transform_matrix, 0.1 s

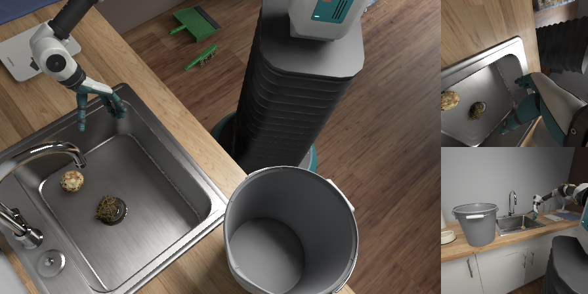R 363 -590 987, 61 18 -77, -71 55 -44, 96, tips 15 -12 123, 21 106 124, 4 106 125, -13 107 122, -28 104 102. Camera 900 -303 1956, -46 5 -89, -8 99 9
matrix: -0.343 -0.712 0.612 0.363 -0.814 0.550 0.184 -0.590 -0.468 -0.436 -0.769 0.987; gripper: 0.096; thumb: 0.015 -0.012 0.123; index: 0.021 0.106 0.124; middle: 0.004 0.106 0.125; ring: -0.013 0.107 0.122; little: -0.028 0.104 0.102

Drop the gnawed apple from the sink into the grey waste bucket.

matrix: -0.411 -0.578 0.705 0.385 -0.745 0.659 0.106 -0.591 -0.526 -0.481 -0.702 0.982
